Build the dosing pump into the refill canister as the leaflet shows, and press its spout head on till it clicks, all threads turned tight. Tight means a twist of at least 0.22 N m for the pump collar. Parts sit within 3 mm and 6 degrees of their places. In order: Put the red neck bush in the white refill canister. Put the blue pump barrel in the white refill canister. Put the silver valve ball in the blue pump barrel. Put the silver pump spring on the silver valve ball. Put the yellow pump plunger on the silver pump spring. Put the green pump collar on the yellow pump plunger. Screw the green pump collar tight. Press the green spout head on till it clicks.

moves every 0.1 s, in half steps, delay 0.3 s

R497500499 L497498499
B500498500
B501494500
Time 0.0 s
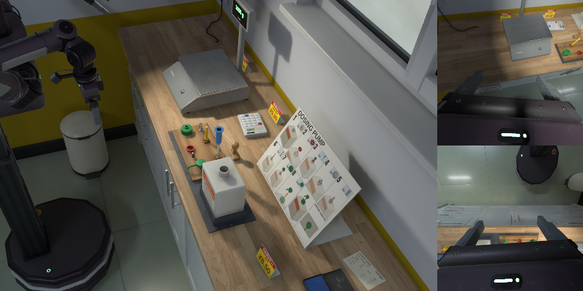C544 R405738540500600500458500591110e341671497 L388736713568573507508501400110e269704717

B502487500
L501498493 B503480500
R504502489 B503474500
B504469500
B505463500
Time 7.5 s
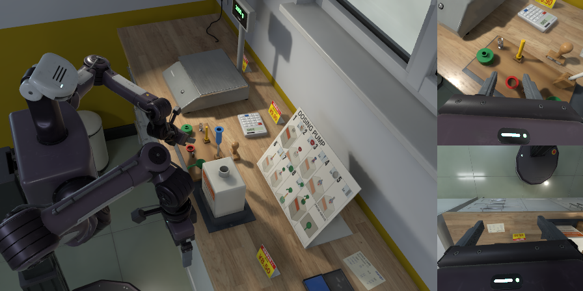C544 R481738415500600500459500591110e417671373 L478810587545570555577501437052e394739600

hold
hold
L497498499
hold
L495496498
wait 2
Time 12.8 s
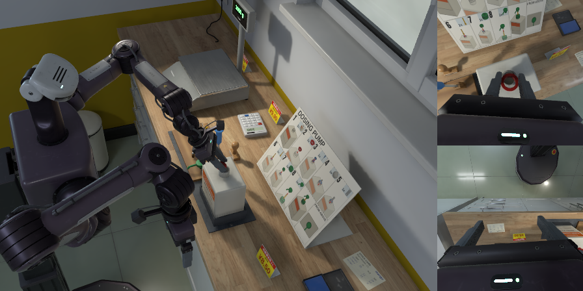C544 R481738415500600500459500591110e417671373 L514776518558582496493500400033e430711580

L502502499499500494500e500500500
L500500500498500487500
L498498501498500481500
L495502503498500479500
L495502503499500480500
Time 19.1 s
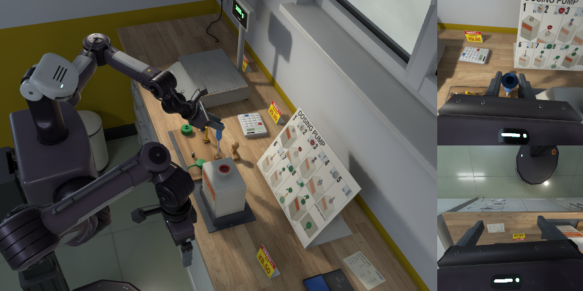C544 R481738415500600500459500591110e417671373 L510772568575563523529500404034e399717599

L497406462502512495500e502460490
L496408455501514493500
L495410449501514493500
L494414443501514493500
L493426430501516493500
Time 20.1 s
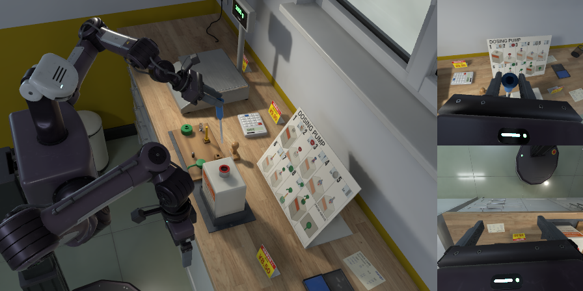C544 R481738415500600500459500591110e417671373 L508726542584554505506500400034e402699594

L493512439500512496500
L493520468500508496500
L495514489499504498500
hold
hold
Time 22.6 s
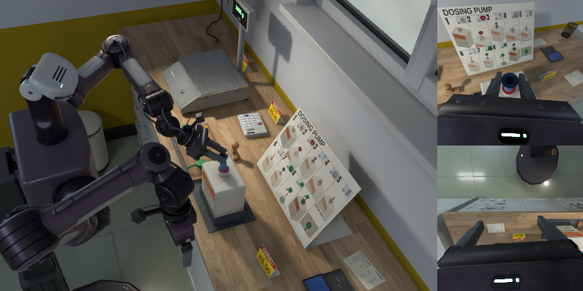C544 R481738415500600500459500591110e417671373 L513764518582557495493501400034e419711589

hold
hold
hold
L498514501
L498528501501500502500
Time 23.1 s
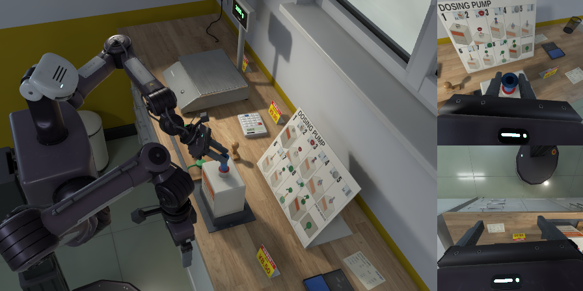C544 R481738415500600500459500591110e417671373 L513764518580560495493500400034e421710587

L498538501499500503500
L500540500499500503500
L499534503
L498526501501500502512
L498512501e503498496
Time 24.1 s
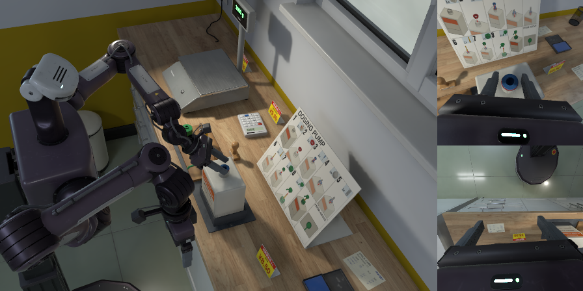C544 R481738415500600500459500591110e417671373 L514776518578562495493501400046e423715586

L490462516500498500482
L474468546498492501500
L462484576498486501500
L455498591500482500500
L452510592500482500500
L452524590501482502500e431512531
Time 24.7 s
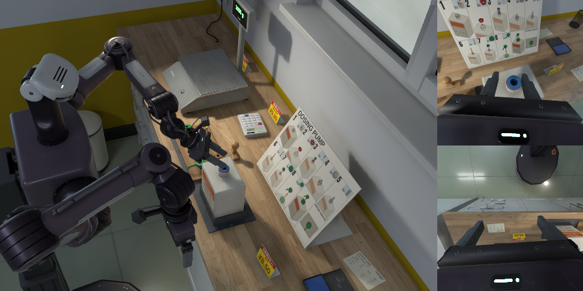C544 R481739415500600500459500591110e417671373 L511770525578563498497500400034e415713592

L454536584501482502500e433516526
L455544577500482500500e434524523
L454554574500482500500
L454560571500482500500
L456562570500482500500
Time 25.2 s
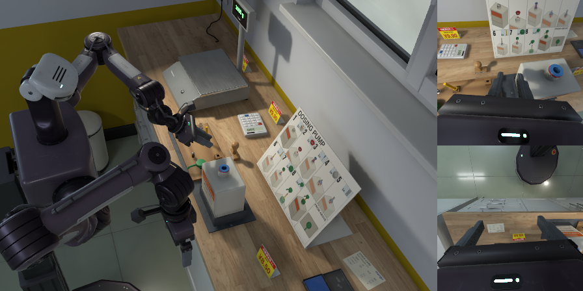C544 R481738415500600500459500591110e417671373 L499775548577563510513500401028e399716599

L457564568500482500500
L459568562501482502500
L466574550501484502500
L475576536500486500500e496518497
L485564520500488500500
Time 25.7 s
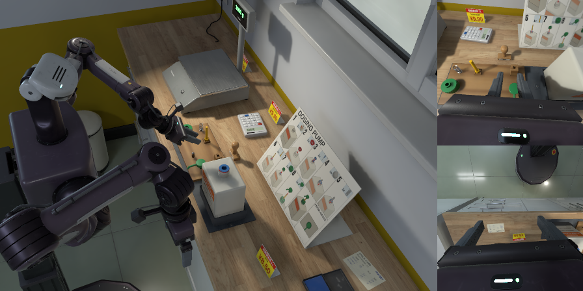C544 R481738415500600500459500591110e417671373 L488792568574563523530500405028e381724603

L493544508500490500500
L496522500
hold
hold
L499498498
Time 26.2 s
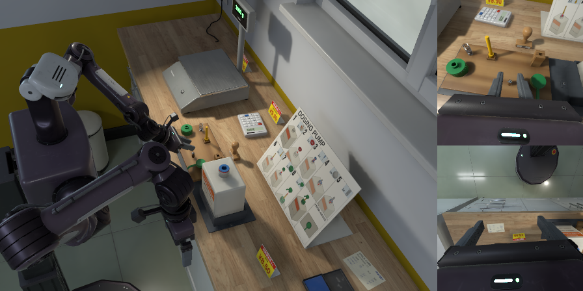C544 R481738416500600500459500591110e417671373 L482811577569564533542500409028e380729603

L502502499
L509518505
L517534507
L511540504
L503536501499502498472
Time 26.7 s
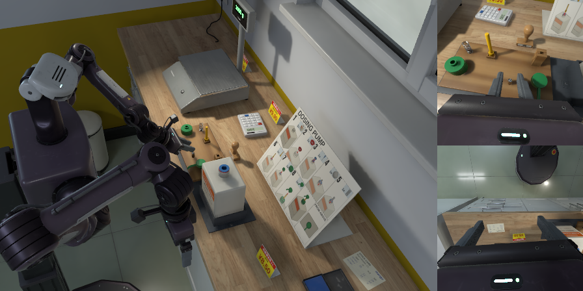C544 R481738415500600500459500591110e417671373 L482812577569564533543500410028e381730603

L497520499
L497506499
hold
hold
hold
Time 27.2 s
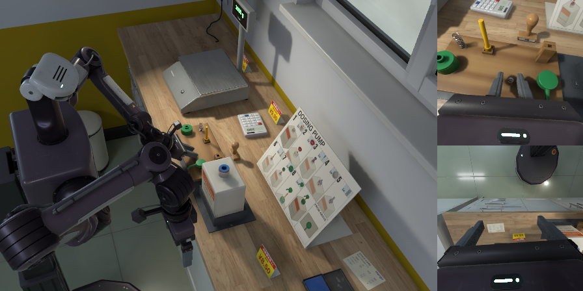C544 R481738415500600500459500591110e417671373 L485821578570564532542500409028e386733602

hold
hold
hold
L498476501
L501450497
L509416478501506497500
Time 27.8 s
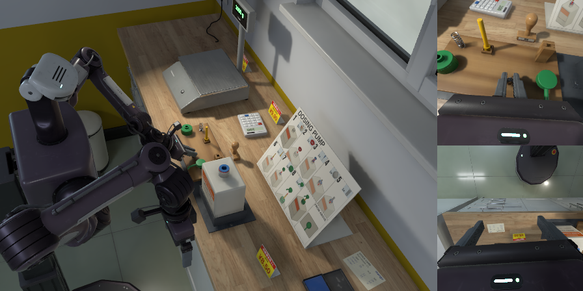C544 R481738415500600500459500591110e417671373 L485821578570564532542500409012e386733602

L510412453502512499500e503474501
L524414444500514500500e526470498
L533416440500516500500e535474499
L534420441501518502500
L530420439500518500500
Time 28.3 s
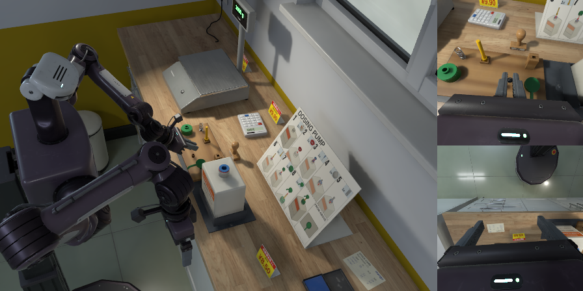C544 R480738415500600500459500591110e417671373 L487804571572563528536500407010e385727602

L528418435500516500500
L527422431500518500500
L532434424500518500500
L539448416500518500500e571466472
L545466409500518500500
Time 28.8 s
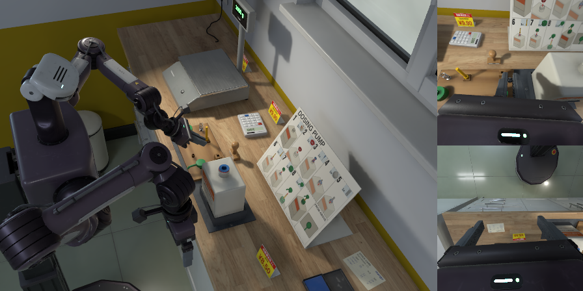C544 R481738416500600500459500591110e417671373 L496784556575564517522500402010e394721601

L546480407500518500500
L542492408500518500500
L537500415499518498500
L524512439499514498500
L511520468499510498500
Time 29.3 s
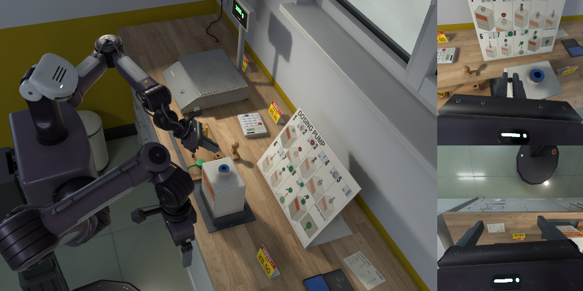C544 R481738415500600500459500591110e417671373 L507772532577564504505500400010e414714593

L501514488
hold
hold
hold
L498498501500500500527
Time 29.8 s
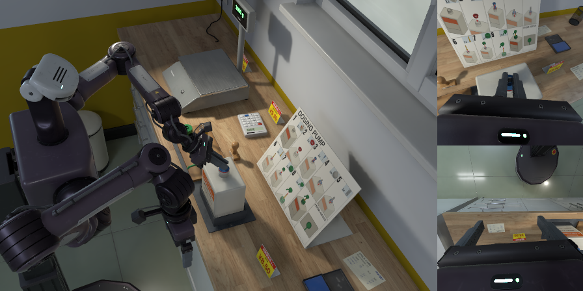C544 R481738415500600500459500591110e417671373 L514775518577563495493500400010e423717587

hold
hold
hold
hold
hold
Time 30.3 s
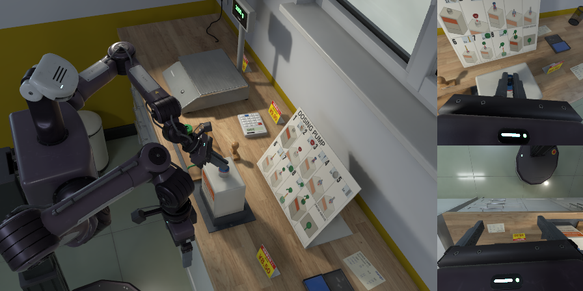C544 R481738415500600500459500591110e417671373 L514775518577563495493500400010e423717587

hold
hold
L496482511500498500500e494482501
L493466526500496500496e486476507
L487472560500490500500
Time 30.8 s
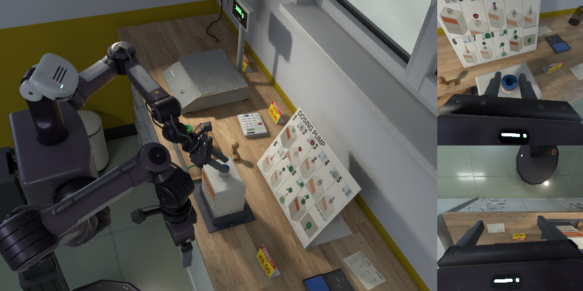C544 R481738415500600500459500591110e417671373 L514775518577563495493500400037e423717587

L484488590499484503500
L480500605499480503500
L479508608500480500500
L476516605500480500500
L475522603501480502500e441510524
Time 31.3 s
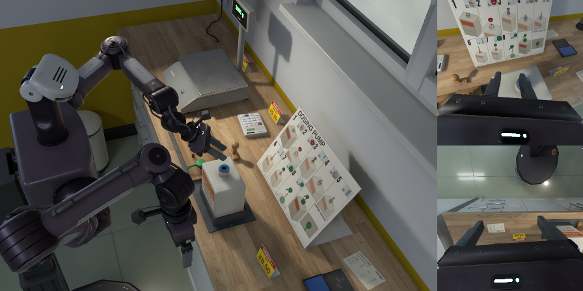C544 R481738415500600500459500591110e417671373 L512770530577564500501499400037e416714591

L474528602501480502500e443514521
L472532598500480500500e444516518
L469536597500480500500
L471536596500480500500
L471538596499480503500
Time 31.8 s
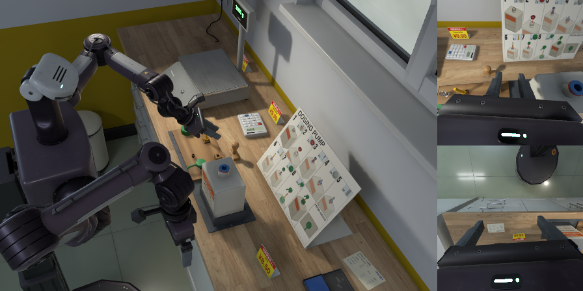C544 R481738415500600500459500591110e417671373 L506776562574565516522499402033e395718600

L471538596501482502500
L470540594500482500500
L469540595500480500500
L470540594501480502500e479506502
L472544589501480502500
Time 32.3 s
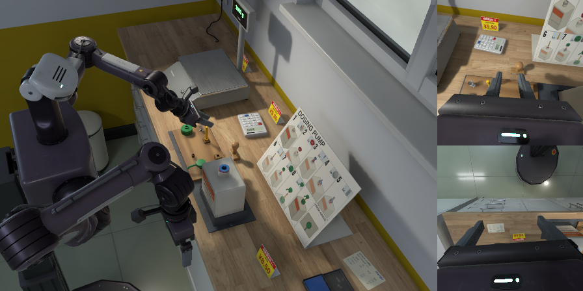C544 R481738415500600500459500591110e417671373 L499786587570566528538500407033e384722603

L476556574500480500500
L480568554500480500500
L488560530500484500500
L494546510500490500500
L496524502
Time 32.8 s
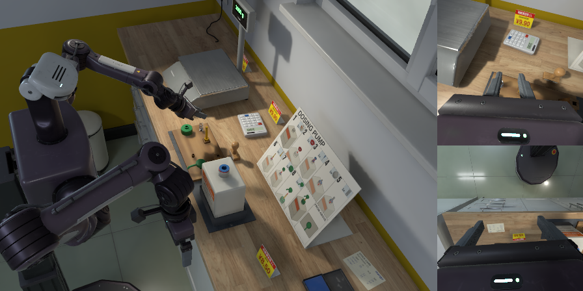C544 R481738416500600500459500591110e417671373 L491802614561567542557500418033e379727603

hold
hold
hold
hold
L499498498
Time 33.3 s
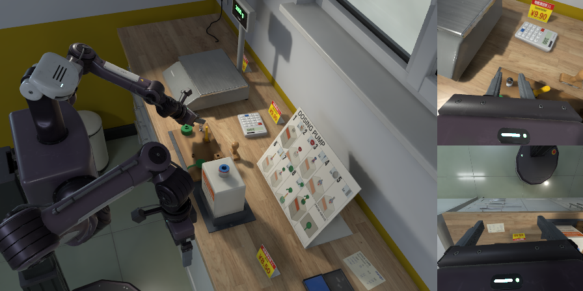C544 R481738416500600500459500591110e417671373 L490810617558567546562500421033e381729603

L501498497
hold
hold
hold
L506518504
L513536509
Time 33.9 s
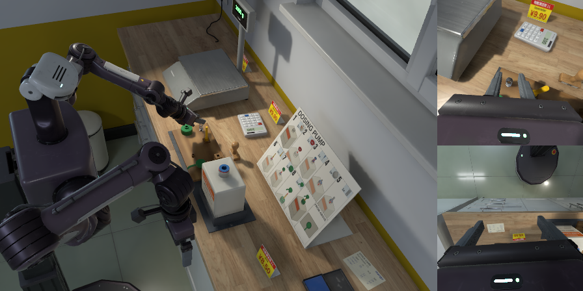C544 R481738416500600500459500591110e417671373 L490810616559567546562500421033e381729603

L510540506
L503534501500500500468e523504498
L499520498e517500498
L497504499e506502499
Le502504499
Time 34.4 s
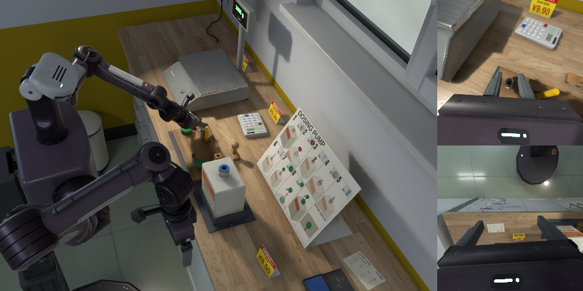C544 R481738416500600500459500591110e417671373 L492818618558567546562500421033e385731602

hold
hold
hold
hold
hold
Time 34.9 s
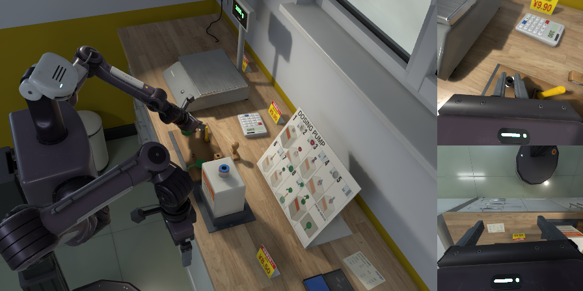C544 R481738415500600500459500591110e417671373 L492820618558567546562500421016e387732602

hold
L499476498
L499450498
L500426491
L502412481500504500500
L508416456501510497500
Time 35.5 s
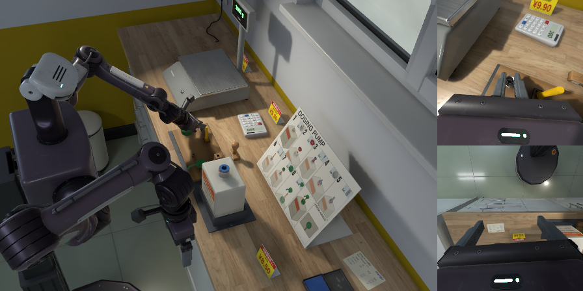C544 R481738416500600500459500591110e417671373 L493818618558567546562500421015e386731602

L513428431502514495500
L517440416502516495500
L522448409502520495500e515486499
L521454405504520494500e521484498
L519452406503520492500
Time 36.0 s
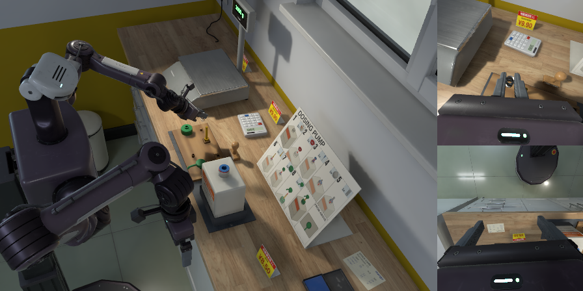C544 R481738415500600500459500591110e417671373 L494797609563565542556499417015e381726603

L519452406501520493500
L519452406501520493500
L519450406502520495500
L521452405502520495500e545480492
L520456404501520493500
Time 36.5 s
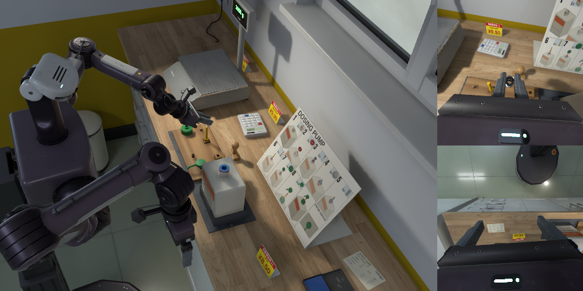C544 R481738415500600500459500591110e417671373 L500783583574560530539498408015e385723602

L519458402501520493500
L518464400501520493500
L518472400503520492500
L519482397503520492500e562490477
L518490396502520495500
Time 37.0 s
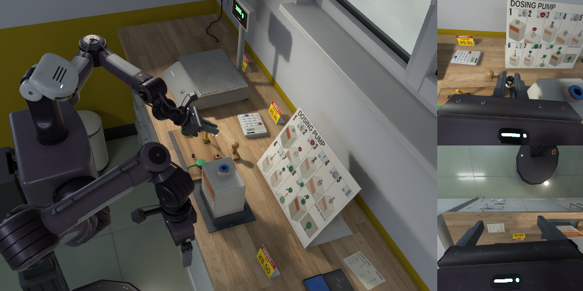C544 R481738415500600500459500591110e417671373 L506771556582555516521498402015e397719600

L517494398502520495500
L515500408501518493500
L511510437501516493500
L504518467500512496500
L497512488
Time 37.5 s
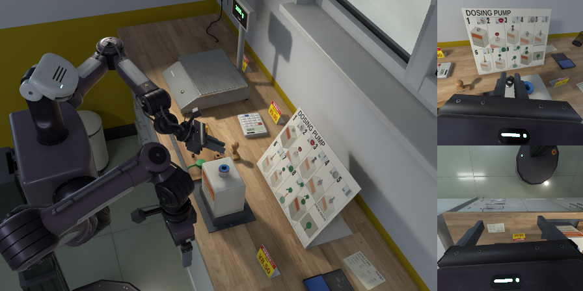C544 R481738415500600500459500591110e417671373 L512766527587550501502499400015e414717593

L496504500
hold
hold
hold
hold
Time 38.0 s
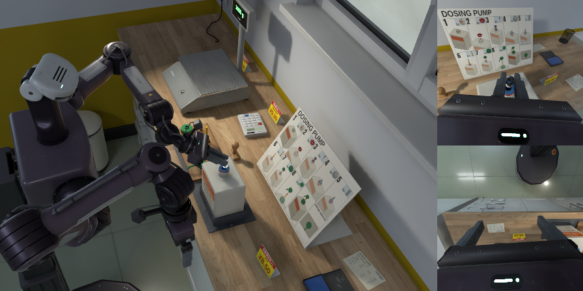C544 R481738415500600500459500591110e417671373 L514769518588547494493500400015e418719591

hold
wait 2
L494506501
L494512501
L492508502
L492502502501500502500
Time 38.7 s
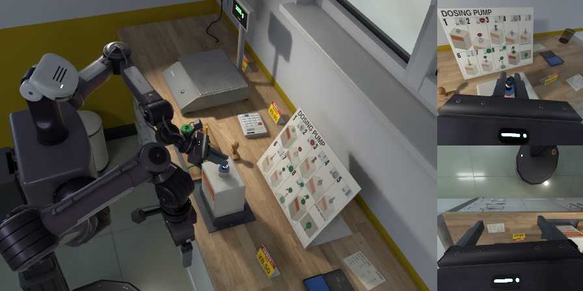C544 R481738415500600500459500591110e417671373 L514769518588547494493500400015e418719591

L496502500502502513500
L500502500502502526500
L504504500502500532500
L504506500503498530500
L503502501502498519500
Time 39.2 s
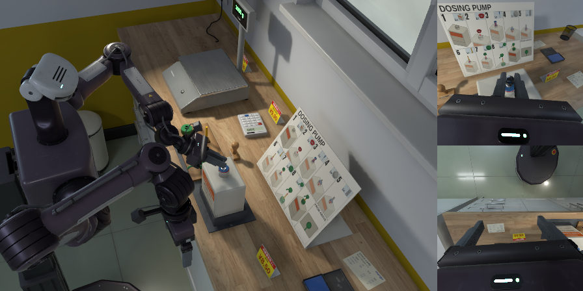C544 R481738415500600500459500591110e417671373 L513772518586551493492500400015e418720591

hold
hold
hold
hold
L498508501e502502499
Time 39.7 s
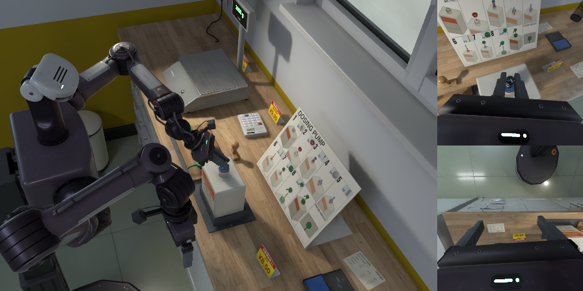C544 R481739415500600500459500591110e417671373 L515773518574567495493500400015e425716585

L500518500500500500523e502506499
L497512499e500504500
hold
hold
L496498502
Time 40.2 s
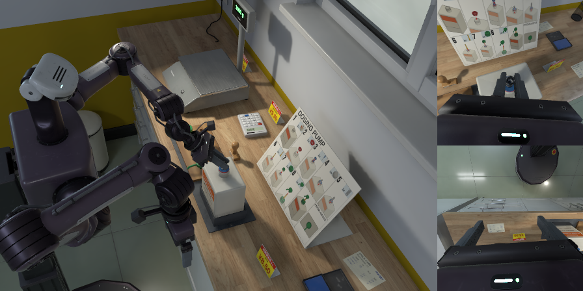C544 R481738415500600500459500591110e417671373 L515775518574567495493500400015e425716585

hold
hold
hold
L495480513499498498500
L493464530499494498490
L486474562500488500500
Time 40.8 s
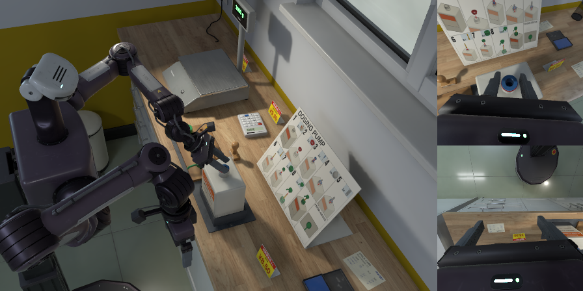C544 R481738415500600500459500591110e417671373 L515775518574567495493500400038e425716585

L482490596500484500500
L480500610500480500500
L479506612500480500500e441504533
L476514610500480500500
L475518608500478500500
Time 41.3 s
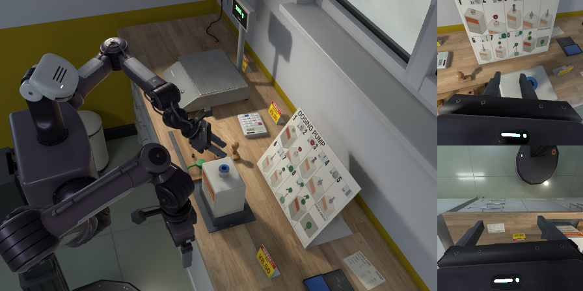C544 R481738415500600500459500591110e417671373 L512770534574567502503500400034e417715591

L474524606500478500500
L471528605501480502500
L470532603501480502500
L470532603500480500500e448512512
L470534603500478500500e455510508
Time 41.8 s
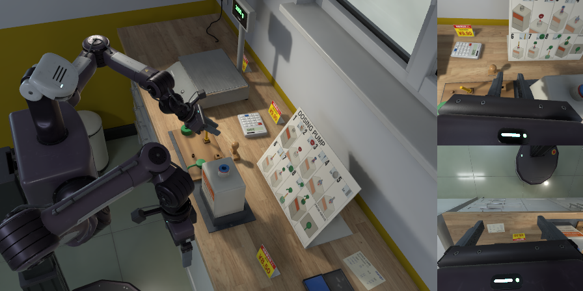C544 R481738415500600500459500591110e417671373 L506776565572567517523500403028e399718599

L470538599500478500500e461516506
L476552583500480500500e476518505
L480564565502480499500e494514501
L487562537502484499500e507514497
L495548512500488500500e516516501
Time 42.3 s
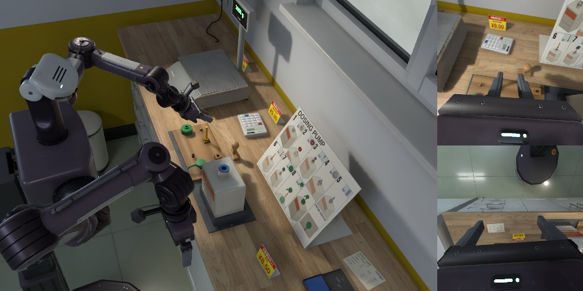C544 R481738415500600500459500591110e417671373 L498786593567568531542500409028e384723603

L496526500
hold
hold
L497498499
L500502500
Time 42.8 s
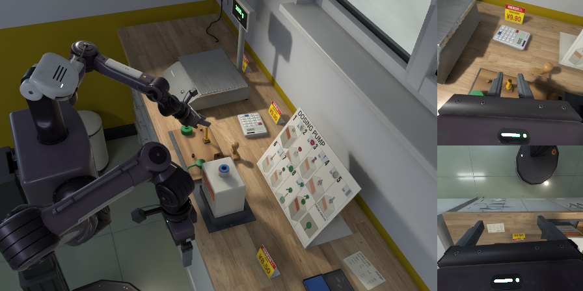C544 R481738415500600500459500591110e417671373 L496799601563568538552500415028e385726602

L508514503
L514528506
L512536505
L503536501
L498534496
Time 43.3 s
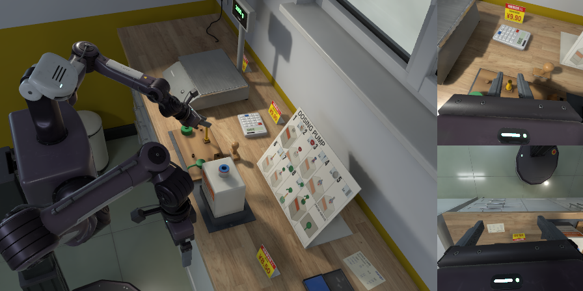C544 R481738415500600500459500591110e417671373 L498803601563568538552500415028e387728602

L497528499500500500472
L496518500
L497506499
hold
L499498498
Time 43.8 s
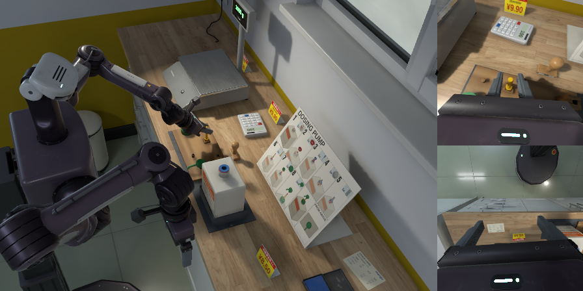C544 R481738415500600500459500591110e417671373 L499811602562568538552500415028e389730602

hold
hold
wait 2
L497474499
L499448494501502497500
L503430470501506497500
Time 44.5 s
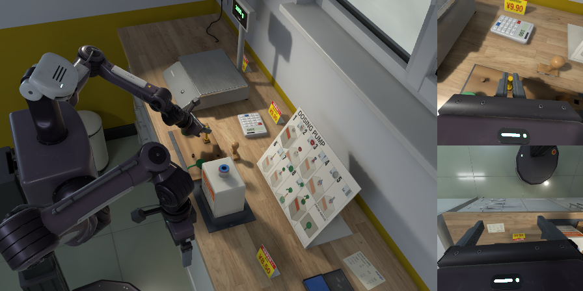C544 R481738415500600500459500591110e417671373 L499812602562568538552500415009e389731602

L508424443502512495500
L512422428502516495500e506474499
L514426420502518495500
L514428415501518493500
L513430416501520493500
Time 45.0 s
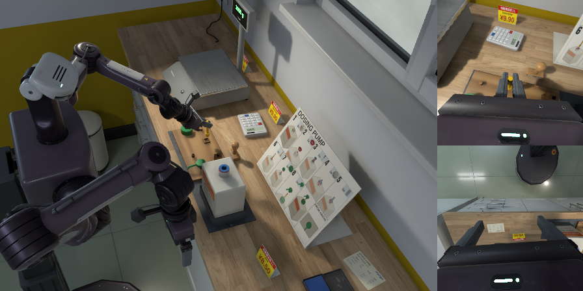C544 R481738416500600500459500591110e417671373 L500796593567566534546499411009e387726602

L513428416503520492500
L513426416503518492500
L513430413501518493500
L513434412501520493500e539470490
L514442406501520493500
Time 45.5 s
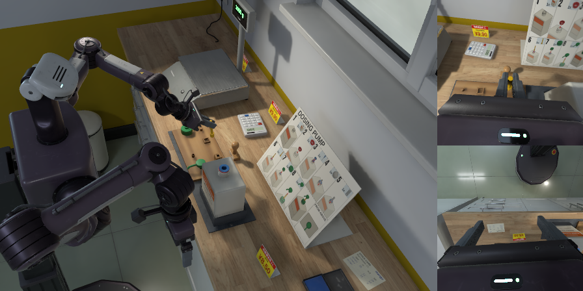C544 R481738415500600500459500591110e417671373 L504778572576561524531498405009e390722602

L514454400501520493500
L514468395503520492500
L515480393503520492500
L515490395501518493500
L513500403501518493500e558496469
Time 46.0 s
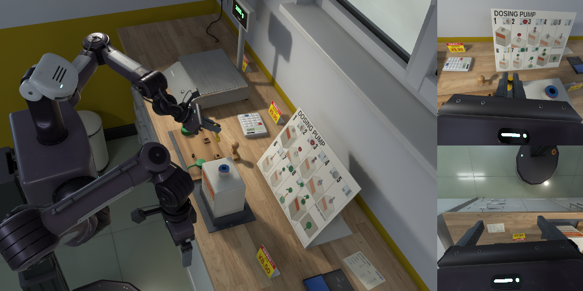C544 R481738415500600500459500591110e417671373 L508761546583555509512498401009e402715598

L508512429501514493500
L502518463500510496500
L498512487499506498500
L496504500
hold
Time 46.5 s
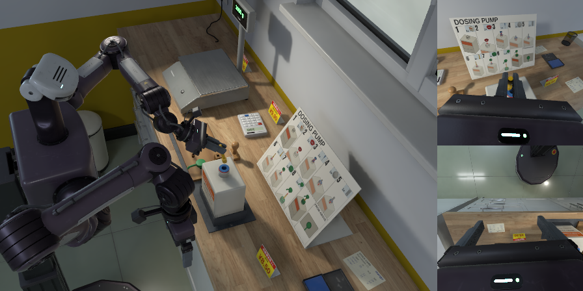C544 R481738415500600500459500591110e417671373 L513760520587549496496500400009e417714590

hold
L497504499
L497510499
L494508501
L490504503501500502500
